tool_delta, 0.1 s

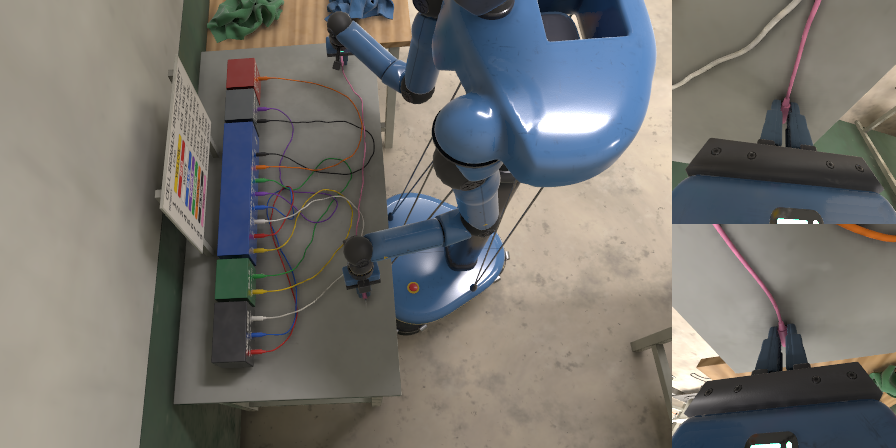R -72 1476 1217, -1 98 21, -100 0 -4, 12. L -12 1478 400, 4 98 -20, 98 0 20, 12. Base. Camera 2343, -6 92 38, 100 6 0

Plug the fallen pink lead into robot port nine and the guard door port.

R500500497500500500489 L500500497500500500488 B500500500
